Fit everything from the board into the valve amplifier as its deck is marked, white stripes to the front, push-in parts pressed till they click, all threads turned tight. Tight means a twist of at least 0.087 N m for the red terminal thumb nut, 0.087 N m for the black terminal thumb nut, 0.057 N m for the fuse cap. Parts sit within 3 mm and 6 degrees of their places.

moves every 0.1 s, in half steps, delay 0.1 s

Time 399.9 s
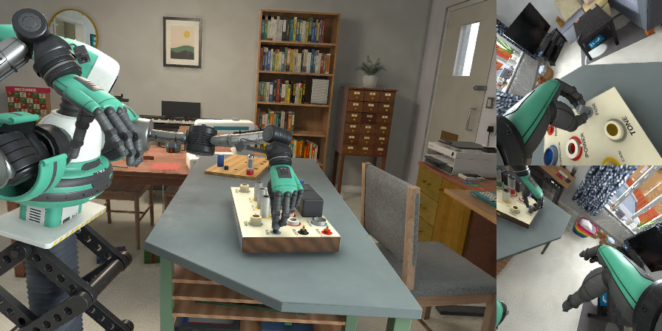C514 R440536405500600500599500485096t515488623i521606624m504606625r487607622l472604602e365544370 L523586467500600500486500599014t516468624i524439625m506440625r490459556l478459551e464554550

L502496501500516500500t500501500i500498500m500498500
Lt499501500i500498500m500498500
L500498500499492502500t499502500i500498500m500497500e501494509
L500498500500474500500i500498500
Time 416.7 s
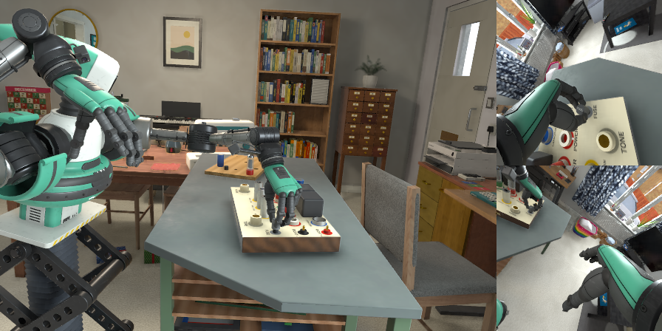C514 R440536406500600500599500485096t515488623i521606624m504606625r487607622l472604602e365544370 L523587467500600501456499590013t516468624i524439625m506439625r490459557l478459552e463553555

L503496499496564499500t500497499i500501499m500501499r500500501l500500501
L503496499498534499500t500501500i500499500m500499500r500501501l500501501
L502496501500516500500t500501500i500499500m500498500
Lt499502500i500499500m500498500
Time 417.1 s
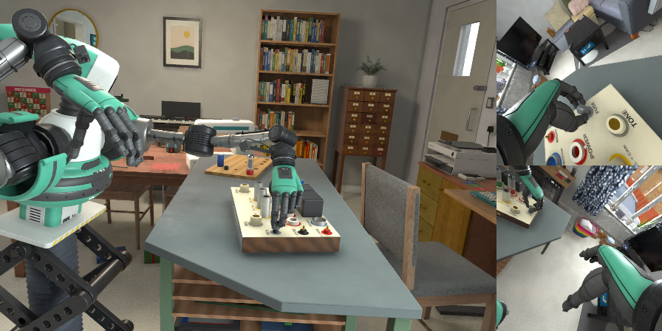C514 R440536406500600500599500485096t515488623i521606624m504606625r487607622l472604602e365544370 L523587467500600500496500600017t517470624i525438625m506438625r490459557l478459552e463553545

L500496500499492502500t499502500i500498500m500497500
L500498500500474500500t499502500i500498500e502500533
L499500502500442500500
L497500501500414500500m500498500r500500502l501500501
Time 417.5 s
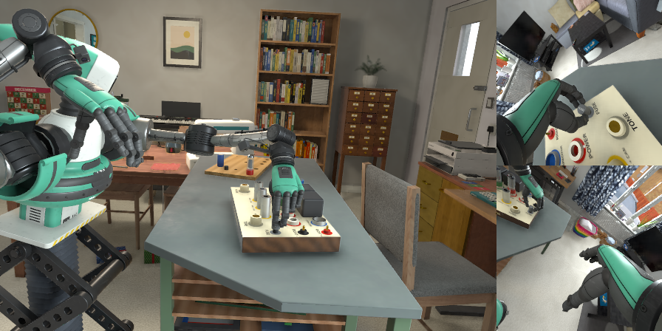C514 R440537405500600500599500485096t515488623i521606624m504606625r487607622l472604602e365544370 L523586467500600501483499599021t516472624i525435625m506435625r490459557l478459552e463553547

L497500501500402500500i499499500r500500504l500500503
L496500499499400502500t499501500l501501503
L498500499499398502500i499499500r500500502
L499500497502390501500r500500502l500500502
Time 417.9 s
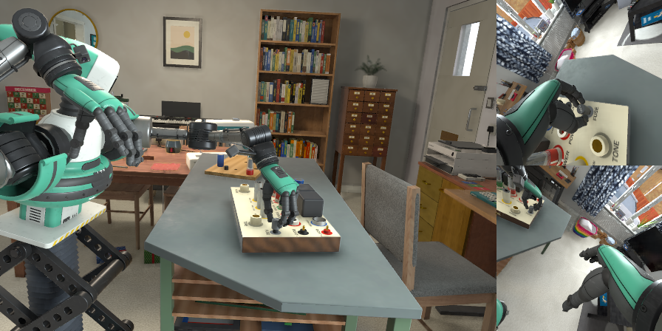C514 R440536406500600500599500485096t515488623i521606624m504606625r487607622l472604602e365544370 L523586467500600500423500564023t516472624i524434625m506434625r490459561l478460555e464551557

L501500498502382501500r500500502l500500502
L499498497502380501500r500500502
L498498499502384501500t500495500i500504500m500505500r500500504l501501503
L496502499502390501500e475476378
